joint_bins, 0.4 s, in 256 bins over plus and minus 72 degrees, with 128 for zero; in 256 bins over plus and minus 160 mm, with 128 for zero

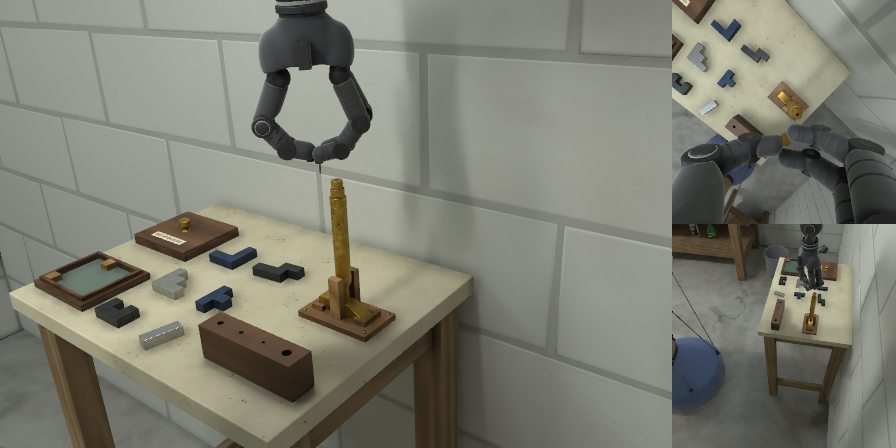R joints 127 11 -137 95 -48 30 -133, 828 -48 251, 4 -1 -100, 55 -83 3, 0, tips 0 -13 158, 15 13 161, -15 5 158. Torso joints 681. Camera 188 -531 509, 74 54 -40, 56 -83 -7

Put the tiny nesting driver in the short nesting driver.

122 130 133 121 120 126 106 0 128 128 128 128 128 128 128 128 128 129
